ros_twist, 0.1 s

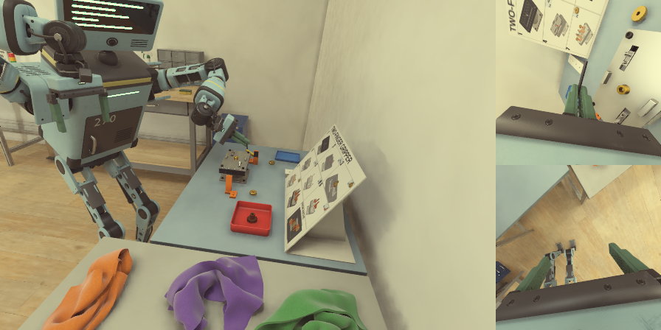R 407 -287 294, 0 0 -100, 0 -100 0, 110. L 644 196 146, 76 42 -51, -44 -25 -86, 4. Base. Camera 1117 -662 531, -42 79 -45, 87 50 7

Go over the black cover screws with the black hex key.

right_twist: {linear: {x: 0.000, y: 0.000, z: 0.000}, angular: {x: 0.00, y: 0.00, z: 0.00}}
right_gripper: {position: 0.110}
left_twist: {linear: {x: -0.016, y: -0.224, z: -0.021}, angular: {x: 0.00, y: 0.00, z: 0.00}}
left_gripper: {position: 0.000}
cmd_vel: {linear: {x: 0.000, y: 0.000}, angular: {z: 0.00}}
